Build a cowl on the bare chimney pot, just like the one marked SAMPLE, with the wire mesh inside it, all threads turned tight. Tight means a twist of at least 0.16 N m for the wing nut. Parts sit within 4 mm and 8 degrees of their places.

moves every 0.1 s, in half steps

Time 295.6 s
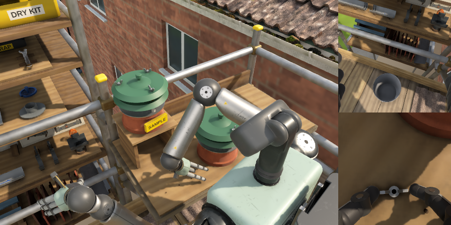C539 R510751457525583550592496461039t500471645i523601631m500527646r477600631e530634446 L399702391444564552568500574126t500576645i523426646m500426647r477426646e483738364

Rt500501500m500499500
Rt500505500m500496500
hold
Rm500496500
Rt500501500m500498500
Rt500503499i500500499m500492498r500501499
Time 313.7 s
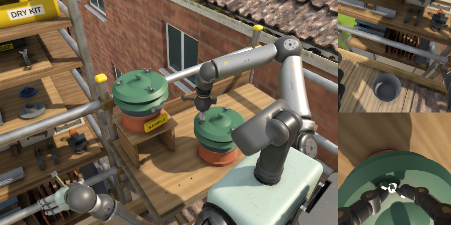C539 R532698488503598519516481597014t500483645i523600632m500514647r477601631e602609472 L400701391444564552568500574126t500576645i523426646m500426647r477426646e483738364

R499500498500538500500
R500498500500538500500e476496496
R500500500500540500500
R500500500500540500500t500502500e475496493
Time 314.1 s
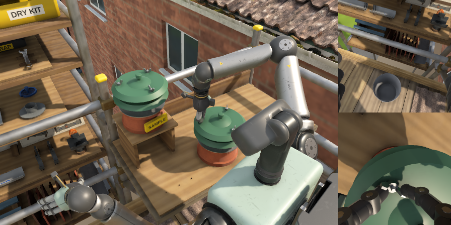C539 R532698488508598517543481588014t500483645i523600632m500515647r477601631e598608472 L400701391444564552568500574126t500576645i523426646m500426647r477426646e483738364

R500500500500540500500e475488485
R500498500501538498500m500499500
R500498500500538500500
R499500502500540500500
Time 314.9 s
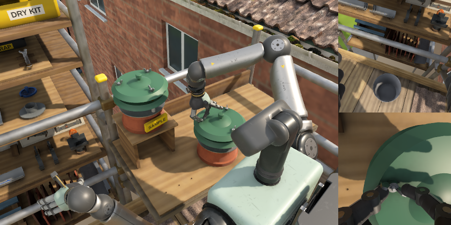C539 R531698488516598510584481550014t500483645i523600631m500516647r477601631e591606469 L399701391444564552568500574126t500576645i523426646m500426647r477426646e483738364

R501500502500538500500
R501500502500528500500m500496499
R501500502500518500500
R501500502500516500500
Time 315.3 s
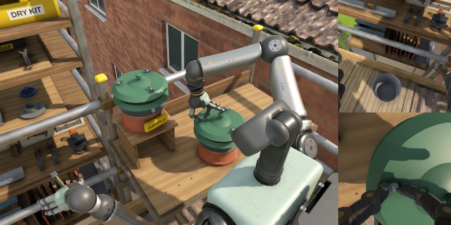C539 R531698488518598506592481534015t500483645i523600631m500516647r477601631e589607469 L400701391444564552568500574126t500576645i523426646m500426647r477426646e483738364

R501500502500514500500t500503499
R501500502500514500500m500495498
R502500501502514501500e491496494
R502500501502514501500m500494498
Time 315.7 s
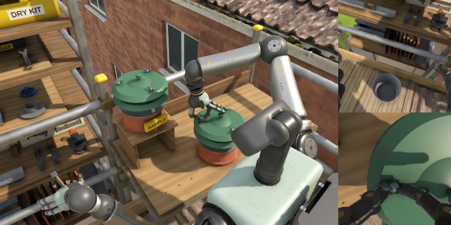C539 R531698488518598505595481526014t500484645i523600631m500516647r477601631e588607469 L400702391444564552568500574126t500576645i523426646m500426647r477426646e483738364

R504498501500514500500e492494492
R503500503500514500500
R501500502500514500500
R501500502500516500500m500493498
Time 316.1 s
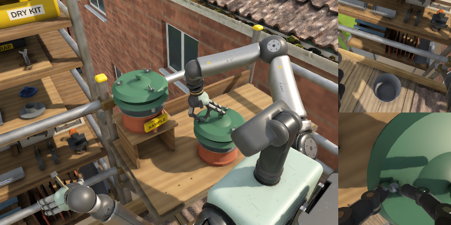C539 R531698488519598503597481517015t500483645i523600631m500516647r477601631e588606468 L400702391444564552568500574126t500576645i523426646m500426647r477426646e483738364

R501500502500516500500
R504498501502514501500
R504500501502514501500m500492498
R502500501500498500500
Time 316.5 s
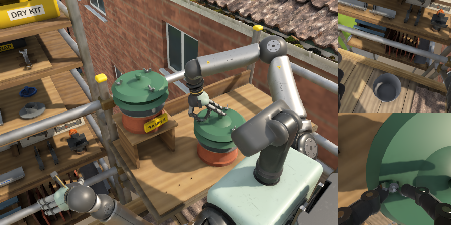C539 R531698488519598502598481508014t500483645i523600631m500516647r477601631e588607468 L399702391444564552568500574126t500576645i523426646m500426647r477426646e483738364

Rt500504499m500492497
hold
R501500498500500500500
hold
R502498501500506500500t500504499m500492497
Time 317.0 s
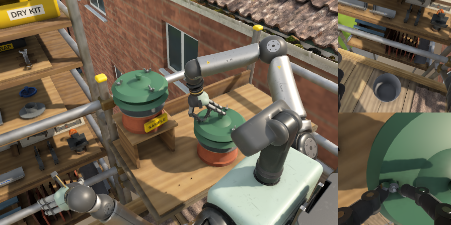C539 R531698488519598502597481512014t500484645i523600631m500515647r477601631e588606468 L400701391444564552568500574126t500576645i523426646m500426647r477426646e483738364

R502498501500520500500
R502500501500532500500
R502500501500536500500m500491497
R502500501500534500500e494502500
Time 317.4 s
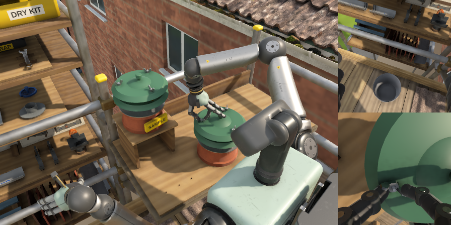C539 R531698488519598497598481491014t500483645i523600631m500516647r477601631e588608470 L400702391444564552568500574126t500576645i523426646m500426647r477426646e483738364

hold
R502498499500508500500
Rt500505498m500490496
hold
Rm500489496
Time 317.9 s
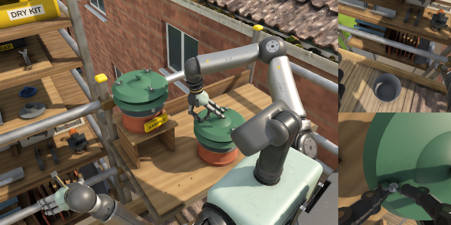C539 R531698488518598496597481486015t500483645i523600631m500516647r477601631e588607469 L400702391444564552568500574126t500576645i523426646m500426647r477426646e483738364

hold
R502500499
R504500501
Rm500489496
Rt500506498
hold
Rt500505498
R502498499502488499500t500502498m500492496
R502494499502468501500m500493496
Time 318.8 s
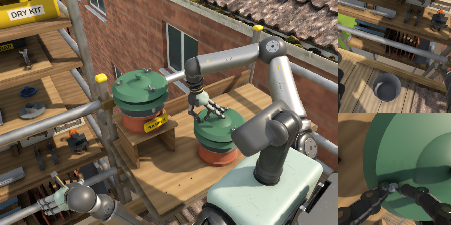C539 R531698488518598496597481487014t500483645i523600631m500515647r477601631e588607469 L399702391444564552568500574126t500576645i523426646m500426647r477426646e483738364

R502476499500468500500t500502498m500494496
R502450501502482501500t500502499m500496497
R509452515509484506500t500501499m500502500
R518474534519474515500t500498501m500507503
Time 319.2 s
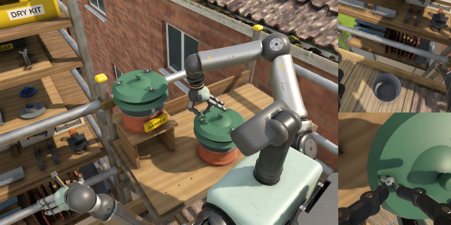C539 R532691490517598504598483508008t500484644i523600631m500510643r477601630e590603465 L399702391444564552568500574126t500576645i523426646m500426647r477426646e483738364

R525496548525466521500t500493501m500511503
R527506553527464524500t500490501m500513502e593522525
R527510553527464524500t500488501m500513501e599546539
R525512552529464524500t500487501m500513501e603560540
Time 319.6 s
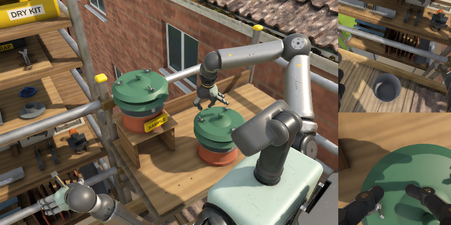C539 R537691501498597524595494532030t500475645i523600631m500524646r477601630e610607470 L400701391444564552568500574126t500576645i523426646m500426647r477426646e483738364

R525510554529464524500t500490500e606574536
R525510552527464524500m500506500e607592534
R525510552529464524500e606612528
R525512552529464524500e603628519
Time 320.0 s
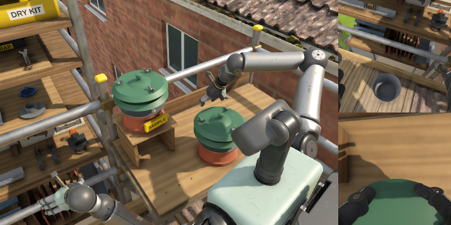C539 R541694513472588539583501556048t500466645i523600631m500532647r477601630e634627476 L400701391444564552568500574126t500576645i523426646m500426647r477426646e483738364

R524512550527466522500e594632506
R525510548526470519500e581624492
R518504532517480513500e555584488
R508500510509492506500
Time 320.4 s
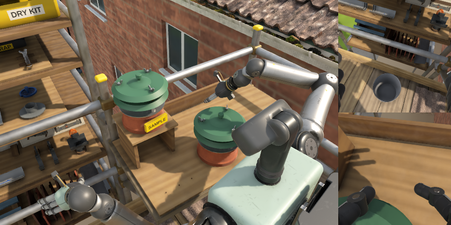C539 R546696524452575545568500573049t500466645i523600631m500533647r477601630e652652475 L400701391444564552568500574126t500576645i523426646m500426647r477426646e483738364

hold
R497498495500500500500
hold
R501496498
